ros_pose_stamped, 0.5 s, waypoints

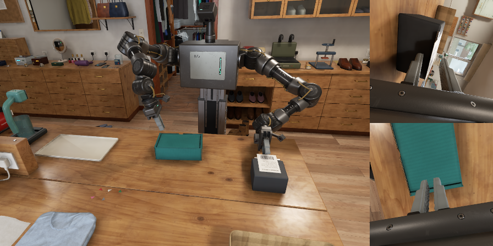R 617 -126 139, -6 30 -95, 98 18 0, 10. L 651 347 78, 98 8 -21, 20 2 98, 30. Base. Camera 1479 243 638, -85 -25 -46, -27 96 -3
right_pose: {position: {x: 0.6169, y: -0.1256, z: 0.1388}, orientation: {x: -0.632, y: -0.759, z: -0.099, w: 0.121}}
right_gripper: {position: 0.0098}
left_pose: {position: {x: 0.6512, y: 0.3466, z: 0.0777}, orientation: {x: 0.524, y: 0.573, z: 0.463, w: 0.427}}
left_gripper: {position: 0.0304}
base: {forward: 0.0000, left: 0.0000, turn_left: 0.000}

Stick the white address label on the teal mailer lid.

right_pose: {position: {x: 0.6164, y: -0.1265, z: 0.1389}, orientation: {x: -0.632, y: -0.759, z: -0.099, w: 0.121}}
right_gripper: {position: 0.0099}
left_pose: {position: {x: 0.6510, y: 0.3465, z: 0.0776}, orientation: {x: 0.524, y: 0.573, z: 0.463, w: 0.427}}
left_gripper: {position: 0.0004}
base: {forward: 0.0000, left: 0.0000, turn_left: -0.001}
